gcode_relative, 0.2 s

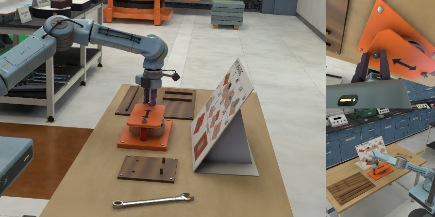R 571 360 86, 1 -1 -100, 71 -70 2, 27. Base. Camera 770 -1450 641, -8 95 -30, 99 10 4

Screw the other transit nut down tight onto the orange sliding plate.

G91 G1 X3.4 Y2.4 Z0.4 A-0.1 B0.3 C21.5 S26.9
